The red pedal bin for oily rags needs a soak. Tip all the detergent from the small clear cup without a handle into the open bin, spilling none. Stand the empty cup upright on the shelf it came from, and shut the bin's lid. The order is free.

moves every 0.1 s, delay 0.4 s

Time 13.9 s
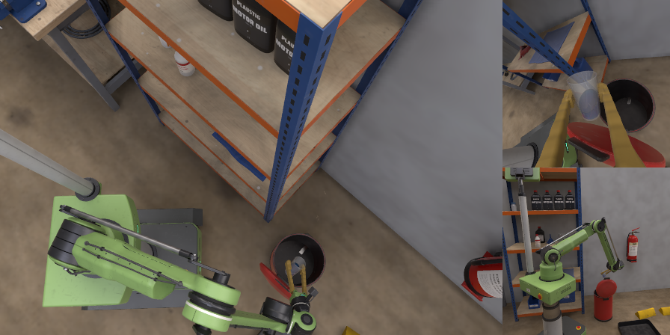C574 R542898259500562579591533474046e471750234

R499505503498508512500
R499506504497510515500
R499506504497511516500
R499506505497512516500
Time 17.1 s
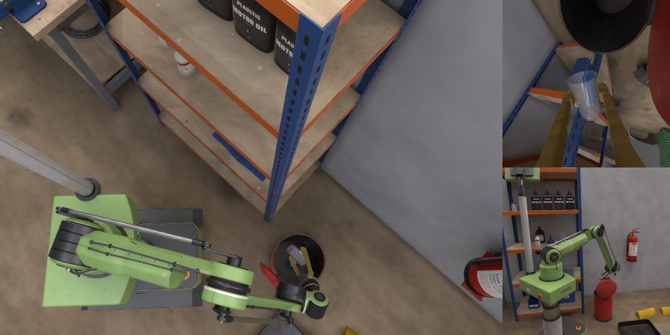C574 R547916270485567572424539448046e480765243

R499499499
hold
hold
hold
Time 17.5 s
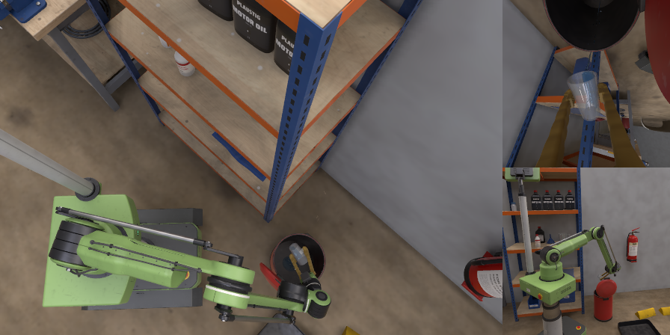C574 R548917271484567573415529455046e481767244

hold
hold
hold
hold
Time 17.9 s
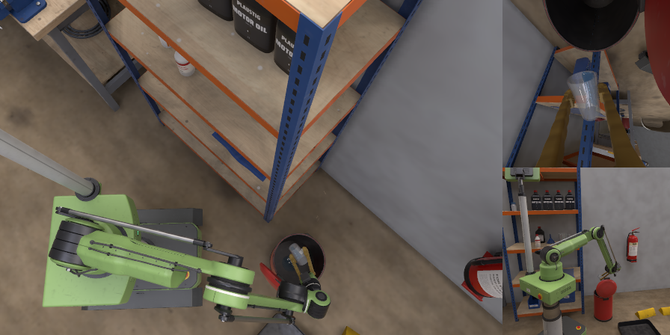C574 R548917271484567573415529455046e481767244

hold
hold
hold
hold
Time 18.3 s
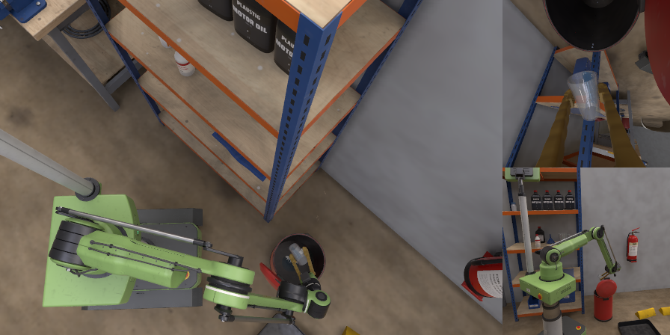C574 R548917271484567573415529455046e481767244

hold
hold
hold
hold
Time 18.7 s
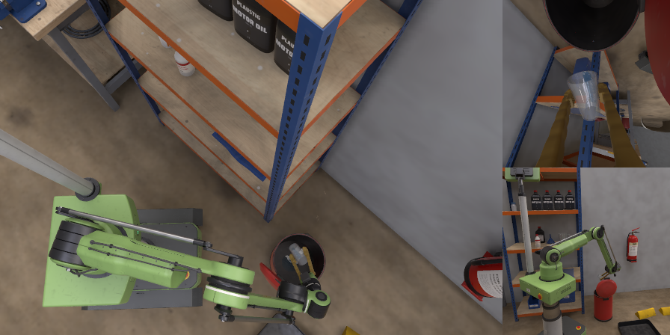C574 R548917271484567573415529455046e481767244

hold
hold
hold
hold
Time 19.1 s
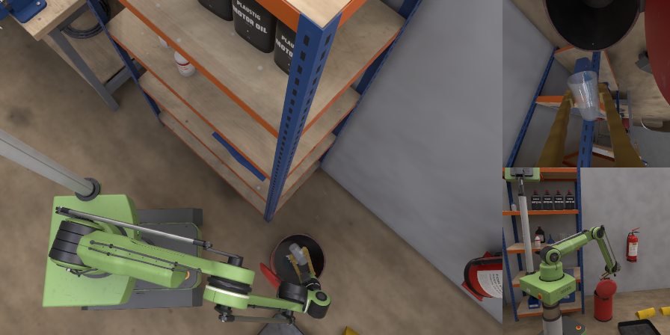C574 R548917271484567573415529455046e481767244

hold
hold
hold
hold
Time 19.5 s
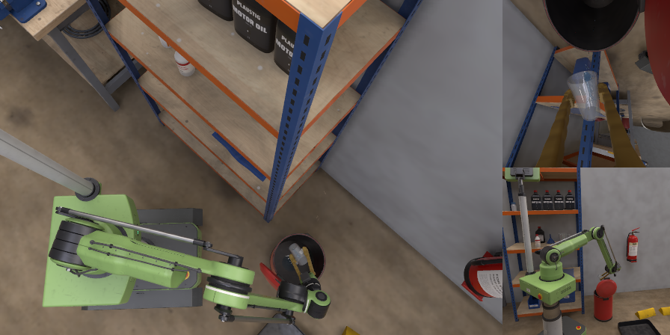C574 R548917271484567573415529455046e481767244

hold
hold
hold
hold
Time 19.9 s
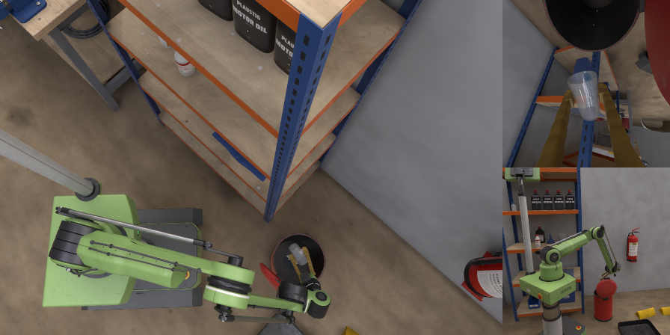C574 R548917271484567573415529455046e481767244

hold
hold
hold
hold
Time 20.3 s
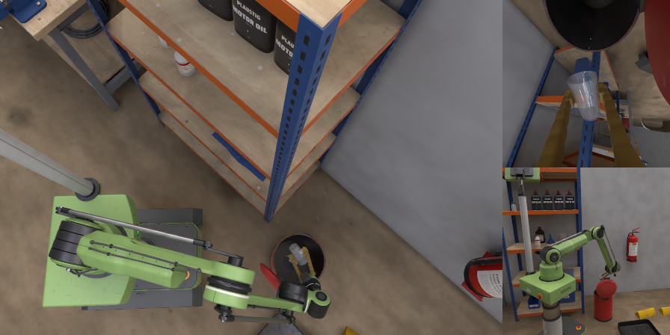C574 R548917271484567573415529455046e481767244

hold
hold
hold
hold
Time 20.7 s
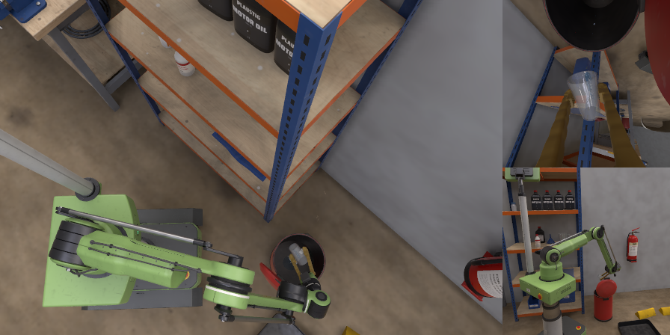C574 R548917271484567573415529455046e481767244

hold
hold
hold
hold
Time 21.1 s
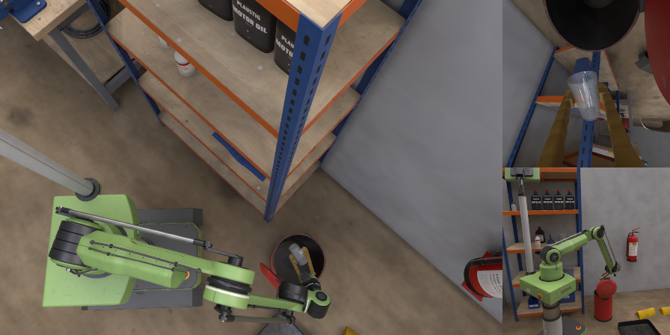C574 R548917271484567573415529455046e481767244

hold
hold
hold
hold
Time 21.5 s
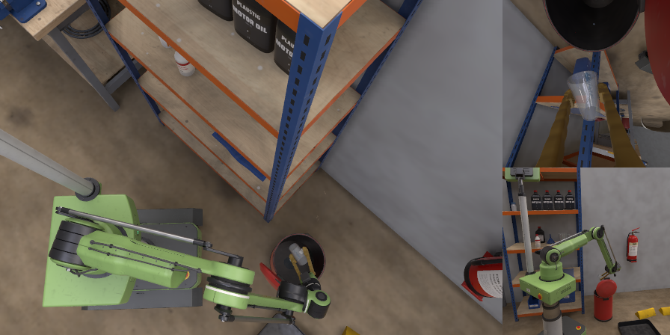C574 R548917271484567573415529455046e481767244

hold
hold
hold
hold
